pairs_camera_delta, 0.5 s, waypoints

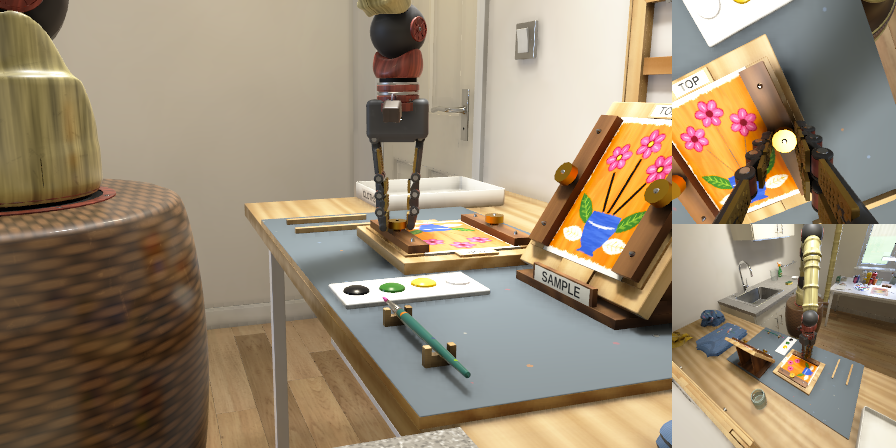R 96 -13 1000, 2 98 22, -99 -2 15, 27. Base. Camera 270, -1 -98 -21

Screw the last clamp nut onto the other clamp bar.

position x=+0 y=+0 z=-1 rotation rx=+1.3 ry=+63.5 rz=+14.3 grip=-27
